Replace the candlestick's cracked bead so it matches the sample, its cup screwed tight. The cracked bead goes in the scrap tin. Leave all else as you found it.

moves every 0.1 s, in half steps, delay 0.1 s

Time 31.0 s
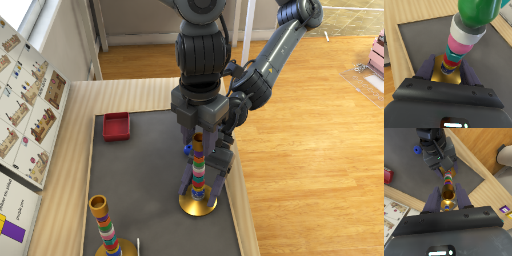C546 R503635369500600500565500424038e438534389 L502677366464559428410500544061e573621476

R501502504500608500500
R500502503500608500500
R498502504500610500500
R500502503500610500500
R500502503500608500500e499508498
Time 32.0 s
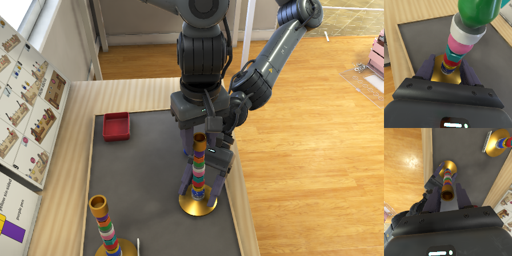C546 R503635369500600500402500480038e435542386 L502677366464559428410499544061e573621476

R501502504500610500500e501498502
R499502506500608500500e499504498
R498500504500608500500e497498500
R500502503500608500500e501496502
R500502503500608500500e500502500
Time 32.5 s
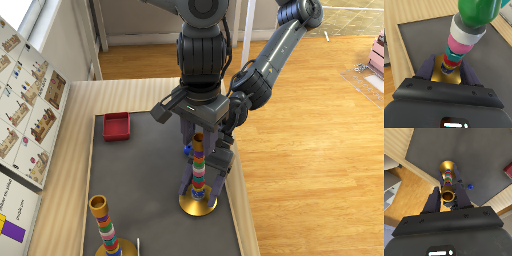C546 R503635369500600499434500575038e436542386 L502677366464559427410500544061e573621476

R501502504502610499500e500500500
R500502503502610499500e499502498
R500502503500608500500e500500500
R498502504500608500500e500502500
R499500506500606500500e501496502
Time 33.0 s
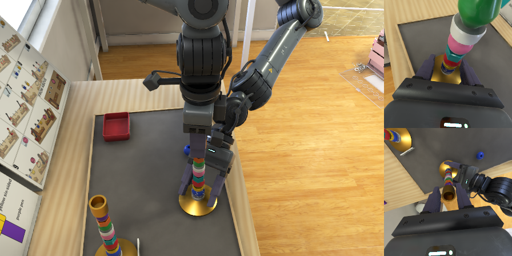C546 R503635369500600499531500595038e435542386 L502677366464559428410499544061e573622476

R498502504500594500500
R500502503500574500500e500510497
R500502503502542499500
R501502504502514499500
hold
